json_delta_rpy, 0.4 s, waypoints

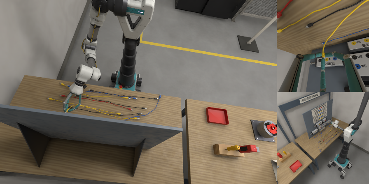R 600 -348 937, 65 -34 -68, 70 61 36, 12, tips 0 -10 201, 9 8 197, -13 8 199. Base. Camera 911 23 1964, -45 7 -89, -10 99 13

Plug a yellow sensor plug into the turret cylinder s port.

{"arm": {"position": {"x": 15.4, "y": -7.8, "z": 4.6}, "rotation": {"roll": 0.0, "pitch": 0.1, "yaw": 17.7}, "grip": 0.00, "thumb": {"thumb_x": 0.0, "thumb_y": 9.6, "thumb_z": -2.9}, "index": {"index_x": -7.0, "index_y": -10.7, "index_z": -3.8}, "middle": {"middle_x": 0.4, "middle_y": 0.2, "middle_z": 0.0}}}
